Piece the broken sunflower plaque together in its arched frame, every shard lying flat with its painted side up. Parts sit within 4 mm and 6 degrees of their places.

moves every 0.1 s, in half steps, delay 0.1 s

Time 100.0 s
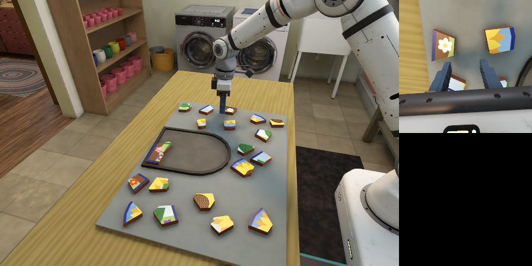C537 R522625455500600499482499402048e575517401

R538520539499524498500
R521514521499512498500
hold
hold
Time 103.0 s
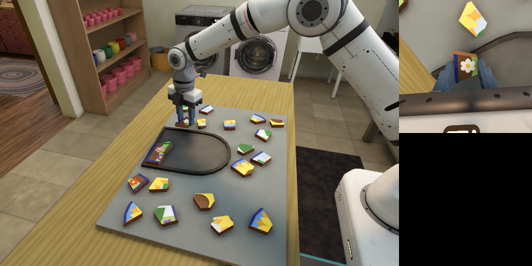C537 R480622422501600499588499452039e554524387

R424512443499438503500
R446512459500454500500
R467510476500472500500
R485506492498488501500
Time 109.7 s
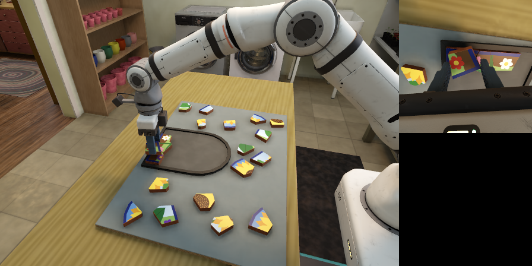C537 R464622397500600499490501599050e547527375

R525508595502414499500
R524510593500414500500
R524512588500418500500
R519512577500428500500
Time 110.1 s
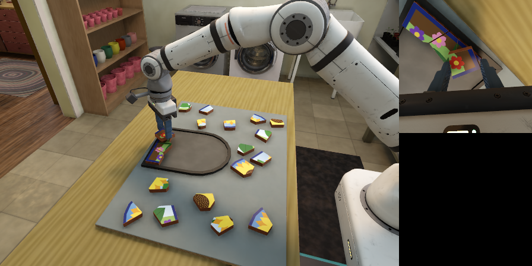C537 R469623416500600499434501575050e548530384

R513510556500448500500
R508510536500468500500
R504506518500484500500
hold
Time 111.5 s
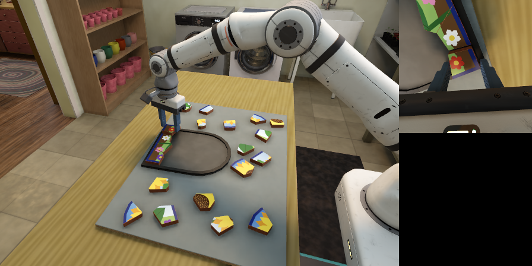C537 R471627424500600499416501554050e548533389

R500510500
R498512505
R496510506
R498506505
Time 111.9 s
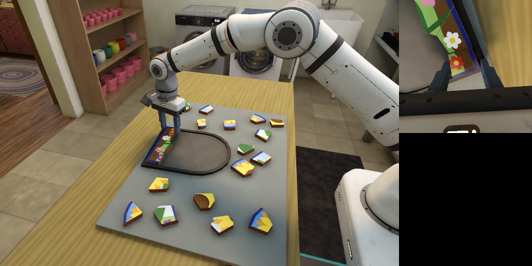C537 R471629424501600499416501554050e547534389

hold
hold
R499504503500500500510
R499504503500500500506
hold
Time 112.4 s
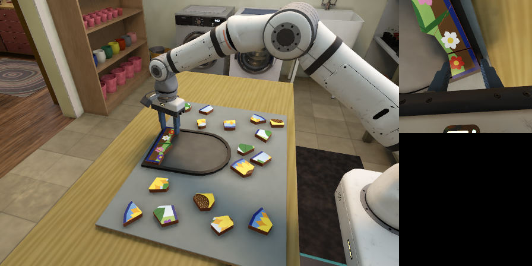C537 R471629424501600499416501554055e547535389

hold
R501498502
R501494502
R504486503
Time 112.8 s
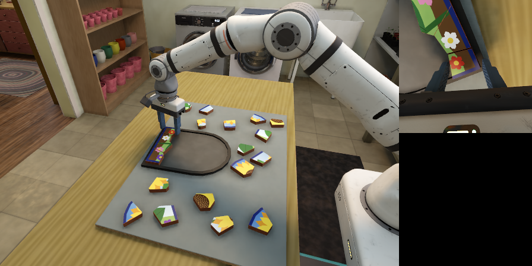C537 R471629424500600499416501554056e547534389

R510476502
R538470500
R580474496
R613480496
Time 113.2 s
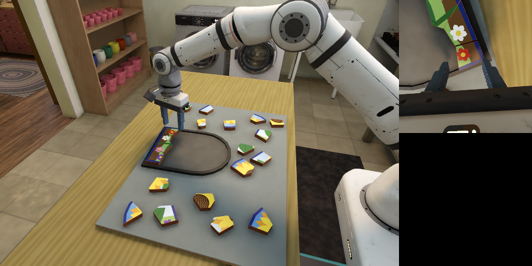C537 R479623423500600499416501554056e554526387

R624486495500502500500
R624494495
R623500493
R625504494
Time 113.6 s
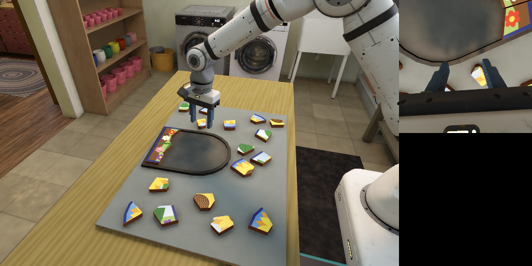C537 R505621422500600500417500555056e570510384

R625506494
R624512495
R624516495
R619520495
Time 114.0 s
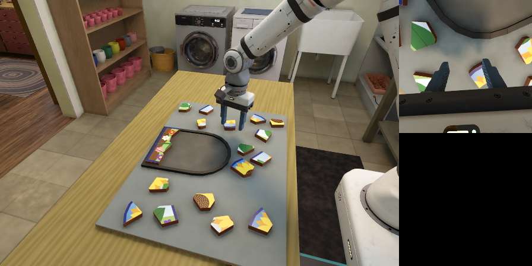C537 R532622420500600499417500555056e584501381

R610522495
R587522497499502498500
R559520499
R531514501
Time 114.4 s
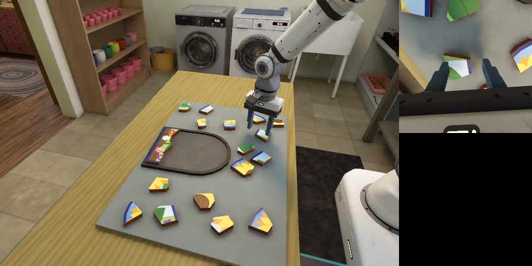C537 R549626419500600499417500556056e591498380

R512508501
hold
hold
hold
R499514503
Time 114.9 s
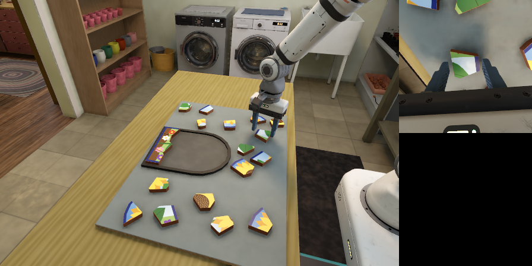C537 R552627418500600499417501556056e593498380

R499522503
R499520503
R501510502500500500489
R501504502
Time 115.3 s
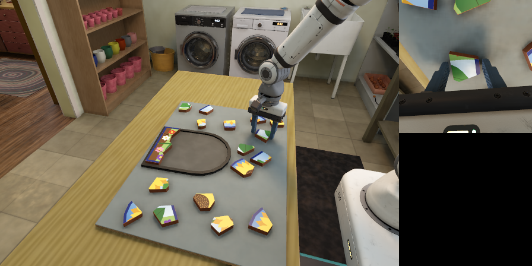C537 R552630419500600499417501556056e591499382

hold
hold
hold
R499494503500500500496
R499484503500502500500
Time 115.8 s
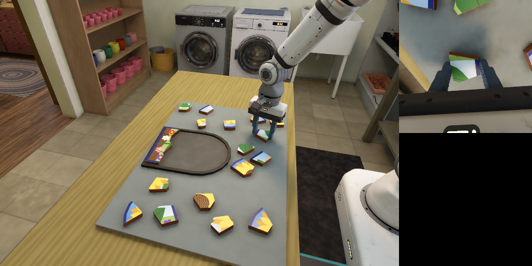C537 R552630418500600499417501556048e591499382

R495476503500504500500
R486474502500508500500
R451476503498526501500
R416480504498544501500
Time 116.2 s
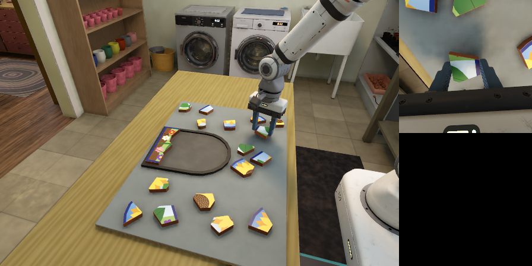C537 R550625418500600500420500560048e592498379

R394486506499554498500
R392492505500556500500
R391496503501556502500
R391500503501556502500
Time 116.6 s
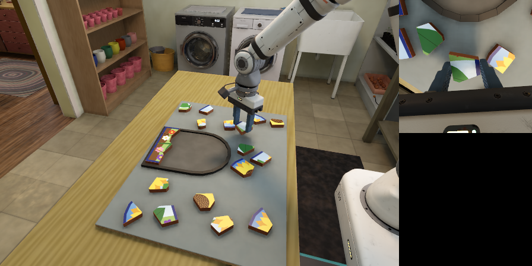C537 R531622419501600499445501583048e584501380

R392504505498556501500
R393506504498556501500
R393508504500556500500
R393510504500556500500
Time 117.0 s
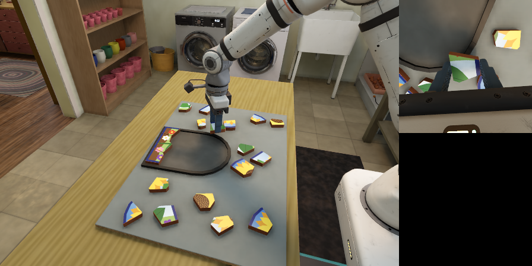C537 R505622419501600499487501599048e567512383

R400512503501554502500
R411512504501548502500
R437510503500534500500
R461510503498520501500
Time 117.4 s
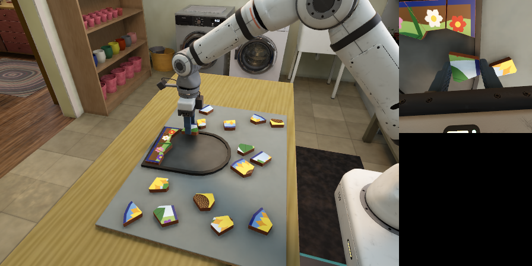C537 R487624419501600499521500598048e558520385

R484506503
R496502502501504502500
R501504502
R502504504500500500500
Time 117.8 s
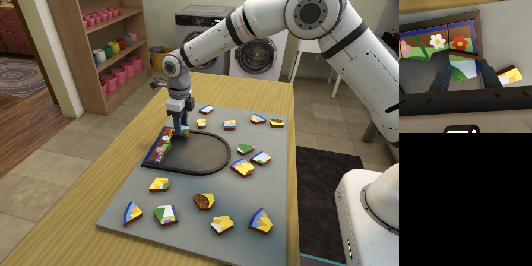C537 R482625419500600499530501595048e555523385

R500502504
hold
R501502502
R501506502500498500500
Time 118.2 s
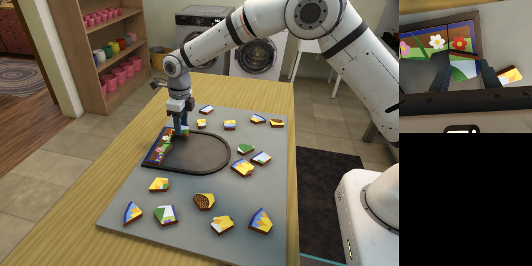C537 R482625419500600499530501595048e555523385

R499508503
R499510503500498500500
R499512503
R500512500
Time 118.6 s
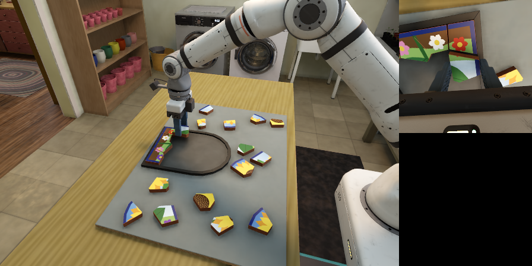C537 R481626419500600499529500596048e554524385

R499512498
R500510500
R499510503
R498510505
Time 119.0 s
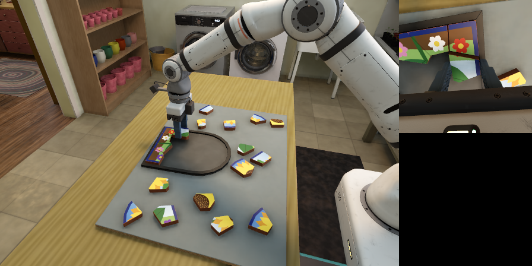C537 R481628419500600500529500596048e554524385

R496510506
hold
hold
hold
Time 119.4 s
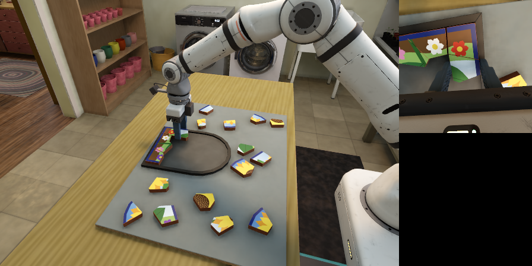C537 R481629419500600499529500596048e553525386

R501504502499500498510
R501504502499500498506
hold
hold
R499500503
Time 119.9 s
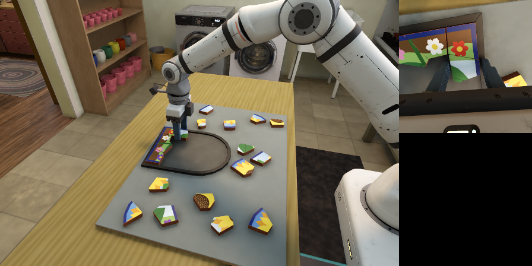C537 R481629419501600499529501596054e553526386

R499494503
R503486501500498500500
R508474498500496500500
R530470488500488500494
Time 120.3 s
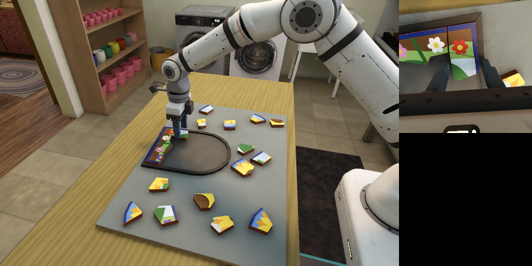C537 R481627419501600499528500596054e553525386

R564474472500474500500
R590480460500462500500
R599486456498458501500
R599494456498458501500
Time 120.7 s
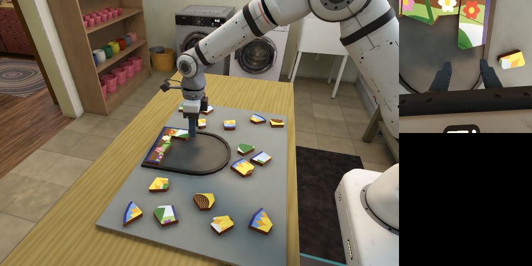C537 R495621413500600500508500600048e562514381

R599500456500458500500
R600504455499456498500
R600506455499456498500
R599512456499458498500
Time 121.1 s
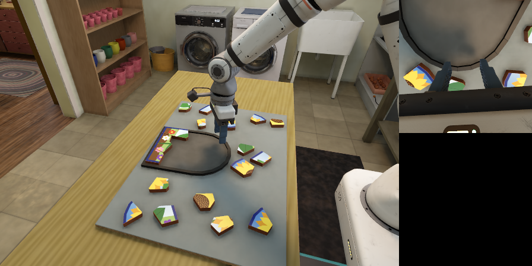C537 R519621402500600500472500596048e580500372

R598516454499458498500
R595520458499460498500
R588522461500462500500
R570520469500470500500
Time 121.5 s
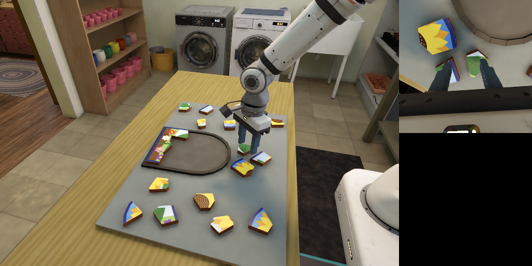C537 R539624392500600500446500584048e591495366

R546518481499480498500
R524514491499490498500
hold
R503504501
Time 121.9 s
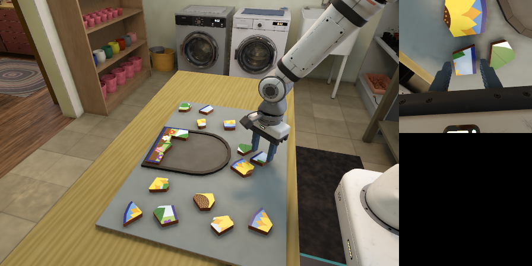C537 R546627389500600500438500578048e593494365

hold
hold
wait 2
R500502504
hold
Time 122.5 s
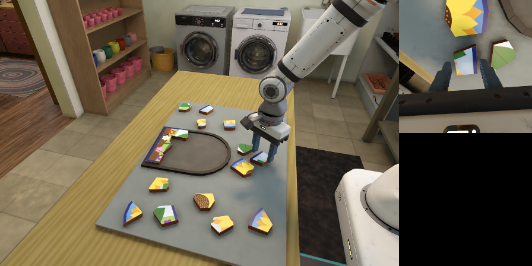C537 R546627389500600500438500578048e593494365

hold
hold
R500514504498498501500
R502524504
R502520504
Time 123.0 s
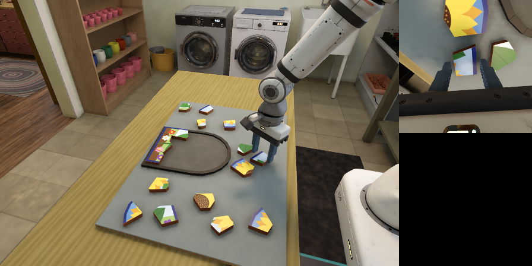C537 R546628389500600499438500578048e593494366

R499510503500500500488
hold
hold
hold
